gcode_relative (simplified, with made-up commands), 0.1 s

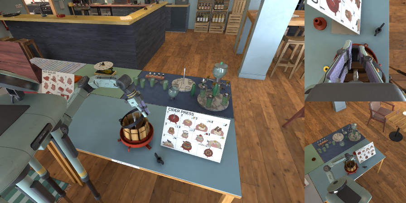R 360 -548 261, -12 -47 -88, -97 25 0, 15. Base. Camera -393 -665 952, 78 7 -62, 6 -100 -4

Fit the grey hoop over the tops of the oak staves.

G91 G1 X-1.4 Y-7.0 Z-13.5 A4.0 B-0.4 C-0.2 S0.0
